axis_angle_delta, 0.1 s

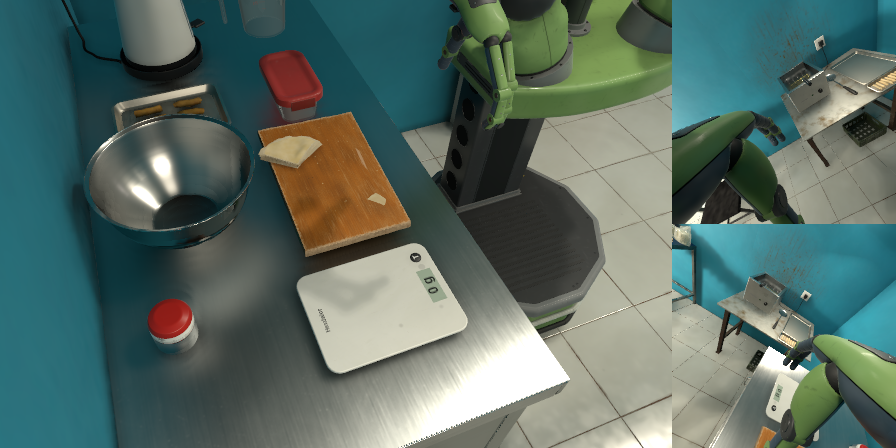R 348 -533 269, 0 0 -100, 100 0 0, 118, tips 15 -27 141, 23 110 144, 6 110 144. L 577 -47 284, 0 0 -100, -100 0 0, 118, tips 15 27 141, 23 -110 144, 6 -110 144. Camera 864 -924 722, -60 23 -77, 35 93 1

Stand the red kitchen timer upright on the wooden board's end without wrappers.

right position: 0.3 -2.3 0.0; rotation: -0.17 -0.18 -0.97 2.9; gripper: 10.0; thumb: 0.0 1.0 0.2; index: 0.0 -1.3 0.0; middle: 0.0 -1.3 0.0
left position: 0.0 0.0 0.0
